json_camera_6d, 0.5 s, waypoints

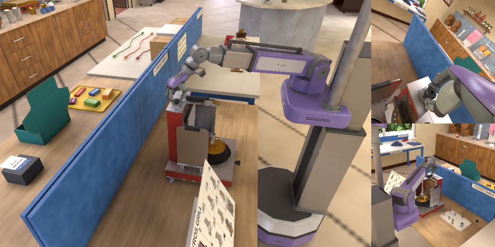R -41 -107 1172, 1 81 59, -95 20 -24, 23, tips 15 28 122, 24 67 123, 6 66 123, -8 30 75, -18 31 67. Base. Camera 1021, -1 -81 -59
{"arm": {"position": [-0.041, -0.107, 1.172], "rotation": [0.312, 0.556, -0.770, -0.950, 0.195, -0.244], "gripper": 0.023, "thumb": [0.015, 0.028, 0.122], "index": [0.024, 0.067, 0.123], "middle": [0.006, 0.066, 0.123], "ring": [-0.008, 0.030, 0.075], "little": [-0.018, 0.031, 0.067]}, "base": [0.000, 0.000, 0.000]}

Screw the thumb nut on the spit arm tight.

{"arm": {"position": [-0.041, -0.107, 1.171], "rotation": [-0.694, 0.432, -0.576, -0.720, -0.408, 0.562], "gripper": 0.008, "thumb": [0.017, 0.048, 0.114], "index": [0.023, 0.058, 0.121], "middle": [0.005, 0.054, 0.118], "ring": [-0.008, 0.028, 0.068], "little": [-0.016, 0.030, 0.059]}, "base": [0.000, 0.000, 0.000]}
